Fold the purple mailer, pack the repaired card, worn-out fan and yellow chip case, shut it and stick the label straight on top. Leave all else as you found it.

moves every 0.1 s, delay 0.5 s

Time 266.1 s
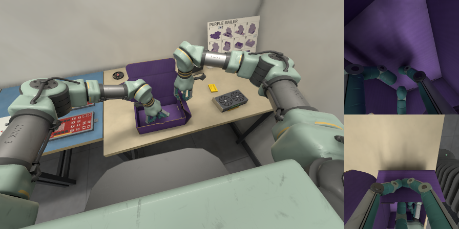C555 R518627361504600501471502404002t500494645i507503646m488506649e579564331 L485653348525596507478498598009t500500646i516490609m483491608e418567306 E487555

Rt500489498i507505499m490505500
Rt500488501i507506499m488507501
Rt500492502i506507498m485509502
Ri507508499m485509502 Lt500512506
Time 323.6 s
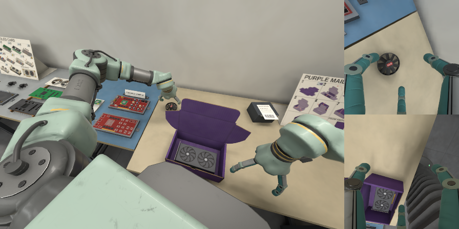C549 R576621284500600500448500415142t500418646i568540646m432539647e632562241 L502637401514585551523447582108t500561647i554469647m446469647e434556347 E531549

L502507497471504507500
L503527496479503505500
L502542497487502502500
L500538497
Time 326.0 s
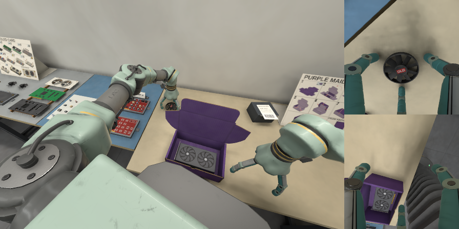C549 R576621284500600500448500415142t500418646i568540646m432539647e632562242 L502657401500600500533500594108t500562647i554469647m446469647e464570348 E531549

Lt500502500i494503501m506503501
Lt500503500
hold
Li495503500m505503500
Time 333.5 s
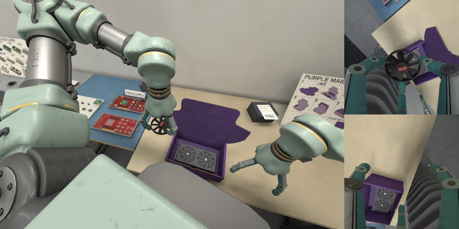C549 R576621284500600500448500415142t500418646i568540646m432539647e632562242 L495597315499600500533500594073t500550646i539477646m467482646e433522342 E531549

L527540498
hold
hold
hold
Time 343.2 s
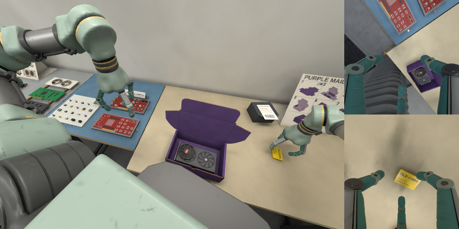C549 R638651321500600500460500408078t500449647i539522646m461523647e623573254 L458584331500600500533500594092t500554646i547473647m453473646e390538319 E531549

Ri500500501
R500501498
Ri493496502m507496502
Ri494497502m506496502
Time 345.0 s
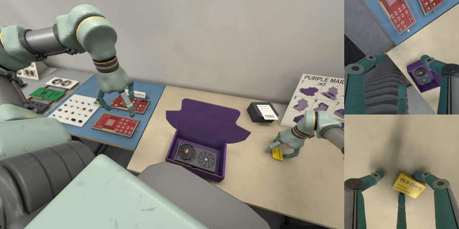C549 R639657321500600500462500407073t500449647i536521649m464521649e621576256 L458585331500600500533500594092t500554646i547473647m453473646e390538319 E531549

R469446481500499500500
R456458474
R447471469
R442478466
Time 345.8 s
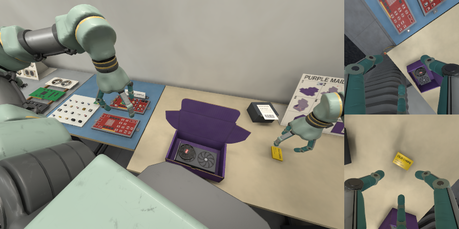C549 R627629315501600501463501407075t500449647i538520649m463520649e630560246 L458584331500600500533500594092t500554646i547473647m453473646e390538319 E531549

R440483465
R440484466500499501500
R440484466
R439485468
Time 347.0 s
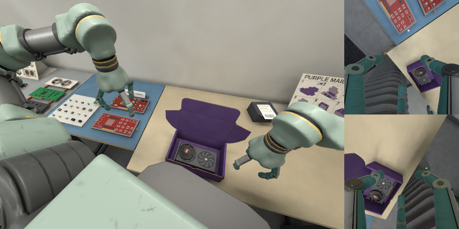C549 R567615287501600500465500406075t500449647i538520649m463520649e629557250 L458584331500600500533500594092t500554646i547473647m453473646e390537319 E531549

R474522530501499500500
R486511515
R496502504
hold
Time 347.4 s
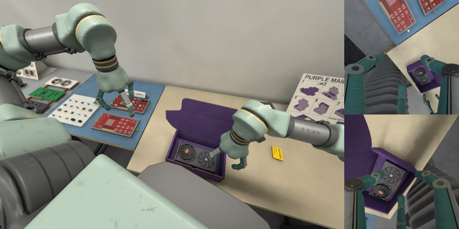C549 R551624298500600499466499406075t500449647i538520649m463520649e616563266 L458584331500600500533500594092t500554646i547473647m453473646e390537319 E531549

hold
hold
hold
hold
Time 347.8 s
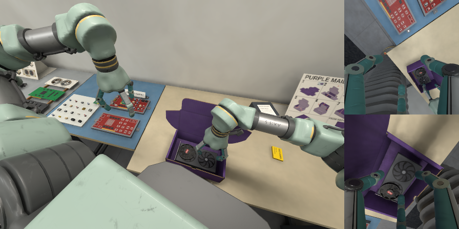C549 R543631308500600499467500406075t500449647i538520649m463520649e605569274 L458584330500600500533500594092t500554646i547473647m453473646e391537318 E531549

hold
hold
hold
R515487483
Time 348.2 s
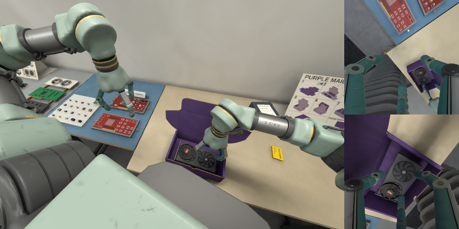C549 R543631308500600500467500406075t500449647i538520649m463520649e604569275 L458584330500600500533500594092t500554646i547473647m453473646e390537319 E531549

R528475467500501500500
R539465454
R542463450500502500500
R545464451
R548466457500502500500
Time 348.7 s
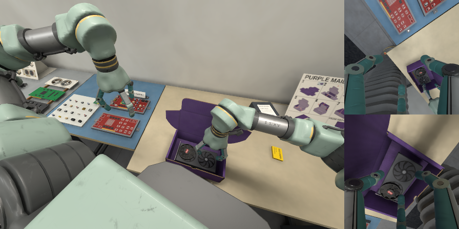C549 R543631308500600500467500406075t500449647i538520649m463520649e604569275 L458584330500600500533500594092t500554646i547473647m453473646e390537319 E531549

R555476474
R561487492499502500500
R565500511
R566508524499502500500
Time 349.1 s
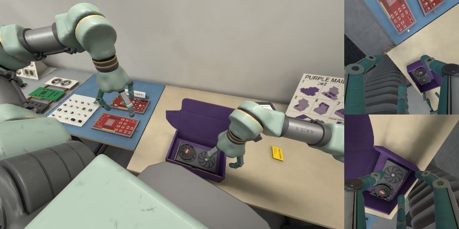C549 R553622296500600500466500406075t500449647i538520649m463520649e616563265 L458584330500600500533500594092t500554646i547473647m453473646e390537319 E531549

R565513531
R564515533
R563515533501502499500
R563515533
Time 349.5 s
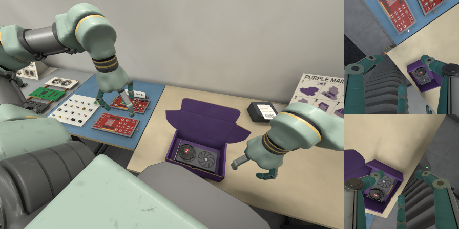C549 R570614286500600501464501407075t500449647i538520649m463520649e629556249 L458584331500600500533500594092t500554646i547473647m453473646e390537319 E531549

R563515533501502499500
R563514533
R563514533
R562516533500501500500
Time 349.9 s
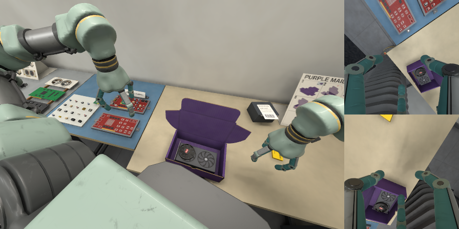C549 R592617295499600499462499407075t500449647i538520649m463520649e634555239 L458584331500600500533500594092t500554646i547473647m453473646e390537319 E531549

R559523531501502499500
R552533528
R536548519501501499500
R520556510
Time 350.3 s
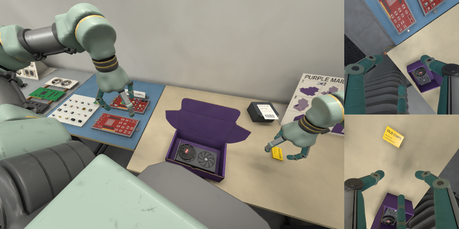C549 R613623307500600500460499408075t500449647i538520649m463520649e634556240 L458584331500600500533500594092t500554646i547473647m453473646e390538319 E531549

R507546503
hold
hold
hold
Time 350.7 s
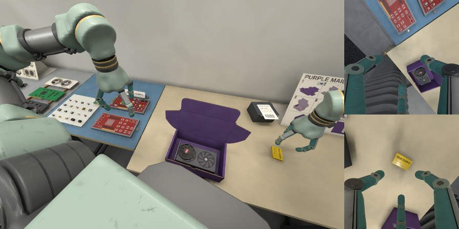C549 R633630317499600500459499409075t500449647i538520649m463520649e629560247 L458584331500600500533500594092t500554646i547473647m453473646e390538319 E531549

hold
hold
R500515499500498500500
R501528500500496500500
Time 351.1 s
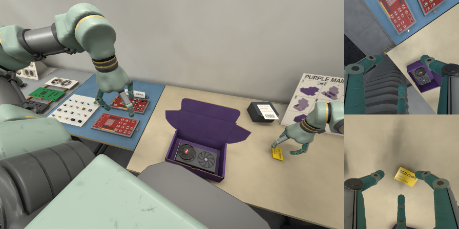C549 R638645320500600500459499409075t500449647i538520649m463520649e625569252 L458584330500600500533500594092t500554646i547473647m453473646e389538318 E531549

R500533499500496500500
R500524499
R500512498
hold
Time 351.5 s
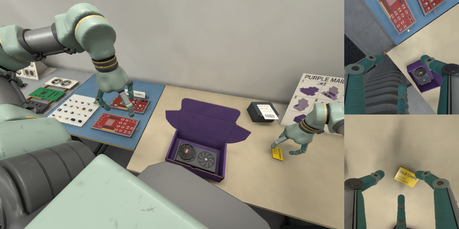C549 R638646320500600500459500409075t500449647i538520649m463520649e625569253 L458584330500600500533500594092t500554646i547473647m453473646e390538319 E531549

R500500498
Ri498499501m501499501
Ri497498501m503498501
Ri496498501m504498501
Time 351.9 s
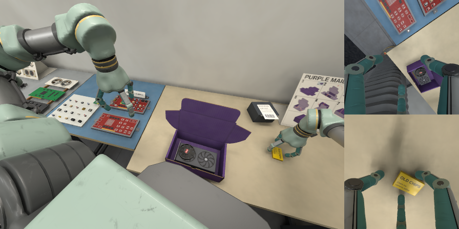C549 R638655320500600500462500407075t500449647i538520649m463520649e622575255 L458584330500600500533500594092t500554646i547473647m453473646e390538319 E531549

Ri486494498m514493498
Rm513494497
Ri492497498m508496498
Ri500501500m501501500
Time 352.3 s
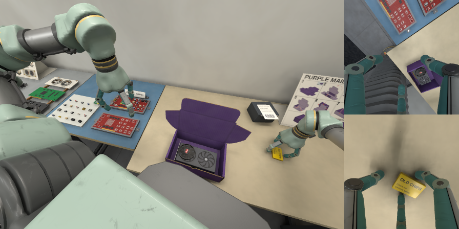C549 R638656321500600500462500407075t500449647i538520650m463520650e621575255 L458584330500600500533500594092t500554646i547473647m453473646e390538319 E531549

Ri501500500m501502500
hold
Ri502500501m501501500
Ri503500501m501500500
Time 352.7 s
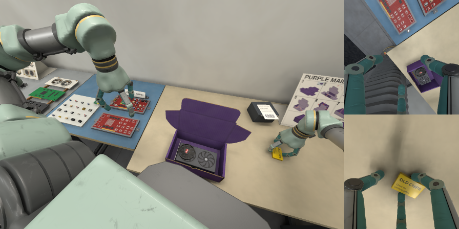C549 R638656321500600500462500407061t500449647i529516649m472515649e621575255 L458584331500600500533500594092t500554646i547473647m453473646e390538319 E531549

Ri504500501m501499500
Ri506500501
Ri491497498m512495497
hold
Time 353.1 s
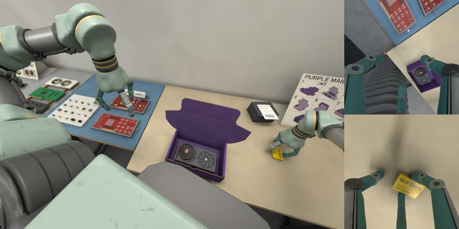C549 R638656321500600500462500407063t500449647i530516649m471516649e621575255 L458584331500600500533500594092t500554646i547473647m453473646e390538319 E531549

Rm510496497
hold
R499498499m508499498
R499492499i492497498m508500498
R500482499
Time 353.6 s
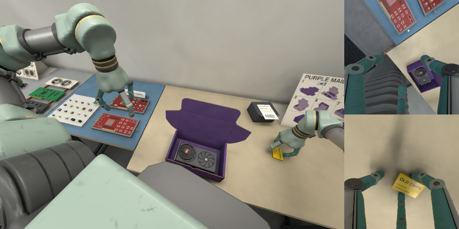C549 R638656321500600500462500407062t500449647i532516650m473515649e621575255 L458584331500600500533500594092t500554646i547473647m453473646e390538319 E531549

R501463498i491497498m508501498
R499446498
R492436494
R482436489
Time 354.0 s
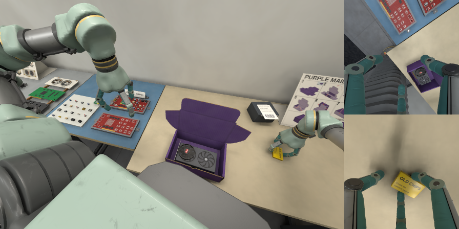C549 R638656320500600500462500407060t500449647i531515649m474512648e621575255 L458584331500600500533500594092t500554646i547473647m453473646e390538319 E531549

R468446480
R456458474500499501500e516480476
R447470468e514489476
R443478466
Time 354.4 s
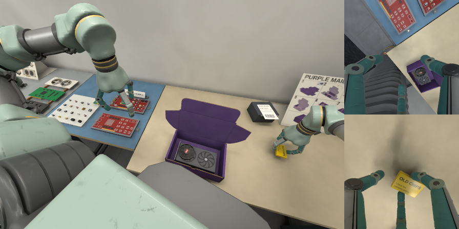C549 R638647320500600500462500407060t500449647i531514649m475513648e624570253 L458584330500600500533500594092t500554646i547473647m453473646e390538318 E531549

R441482465499499500500
R440484465
R440483466
R440483466500499501500
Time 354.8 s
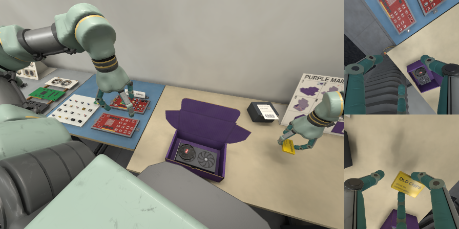C549 R630628316500600500463501407060t500449647i531514649m474514648e631558245 L458584330500600500533500594092t500554646i547473647m453473646e390538319 E531549

R440483466
R440483465
R440484466
R440485468499499501500
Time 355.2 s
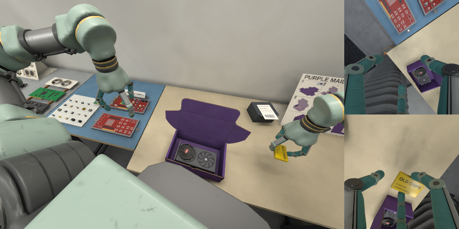C549 R610622305501600500464501407060t500449647i531514649m474514648e634556239 L458584331500600500533500594092t500554646i547473647m453473646e390538319 E531549

R437491476
R436499488499499500500
R439511506
R446520523500499500500
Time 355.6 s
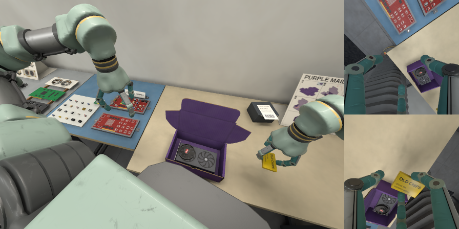C549 R590617295500600501464501407060t500449647i531514649m474514648e634555239 L458584331500600500533500594092t500554646i547473647m453473646e390538319 E531549

R453528535
R457532542500499501500
R460533544
R463532542
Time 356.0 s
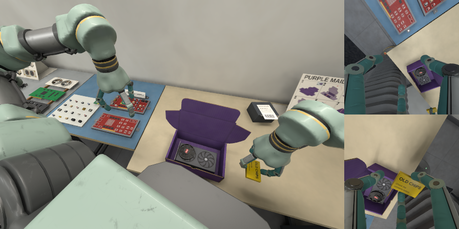C549 R570614287500600500465500406060t500449647i531514649m474514648e629556249 L458584331500600500533500594092t500554646i547473647m453473646e390538319 E531549

R474522529501499500500
R486511515
hold
R500499499
